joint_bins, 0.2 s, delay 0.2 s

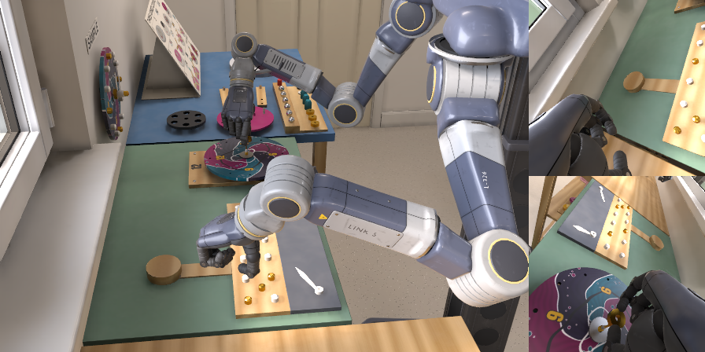R joints 27 33 -16 81 49 -111 -81, 470 -210 69, 0 0 -100, 7 100 0, 10, tips 17 30 106, 18 64 108, 6 45 63, -10 42 56, -22 42 51. L joints 86 57 -71 98 76 -78 -30, 447 365 140, 0 0 -100, -85 53 0, 12, tips 17 -28 107, 18 -66 108, 6 -43 74, -10 -40 66, -22 -39 60. Torso joints 595. Base. Camera 358 1080 760, 4 -85 -52, -100 -5 -1

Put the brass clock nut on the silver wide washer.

128 128 128 128 128 128 128 0 128 128 128 128 128 128 128 128 128 128 128 128 128 128 128 128 128 128 128 128 128 128 32 128 128 128 128 128 128 128 128 128 128 128 128 128 128 128 128 128 128 128
